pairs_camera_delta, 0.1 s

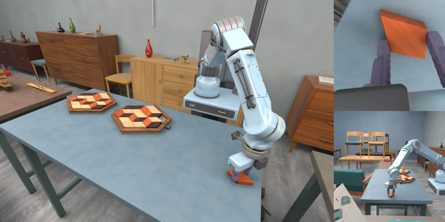R 265 206 551, -2 87 49, -91 19 -38, 41. Base. Camera 469, 2 -87 -49

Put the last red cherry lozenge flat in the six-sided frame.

position x=+0 y=-2 z=-1 grip=-9 | base forward=+0 left=+0 turn_left=+0.0
